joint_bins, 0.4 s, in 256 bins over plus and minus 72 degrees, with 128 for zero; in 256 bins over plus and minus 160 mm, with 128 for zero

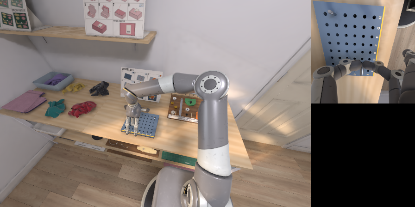R joints -1 47 66 102 -68 76 -119, 418 405 108, -1 0 -100, -100 -1 1, 2, tips 0 -16 158, 30 105 171, 0 10 160, -30 106 171. Torso joints 648. Base. Camera 18 174 758, 67 15 -72, 21 -98 0

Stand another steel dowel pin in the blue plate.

131 122 130 126 132 132 144 0 128 128 128 128 128 128 128 128 128 128 128 128 128 128 128 128
